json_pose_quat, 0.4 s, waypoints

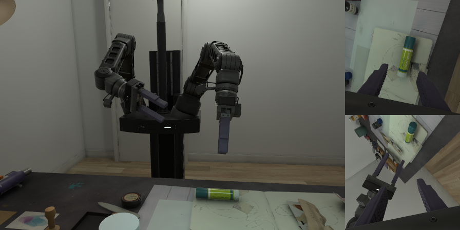R 642 118 229, 28 87 -41, -47 -25 -85, 56. L 749 314 141, 41 -7 -91, -91 0 -41, 56. Camera 1437 269 378, -97 -14 -19, -14 99 -2
{"right": {"position": [0.642, 0.118, 0.229], "rotation": [0.542, -0.789, 0.288, 0.018], "gripper": 0.056}, "left": {"position": [0.749, 0.314, 0.141], "rotation": [0.125, -0.684, 0.698, -0.172], "gripper": 0.056}}

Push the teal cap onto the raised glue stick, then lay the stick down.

{"right": {"rotation": [0.542, -0.789, 0.290, 0.022]}, "left": {"position": [0.749, 0.314, 0.143], "rotation": [0.122, -0.684, 0.699, -0.169]}}
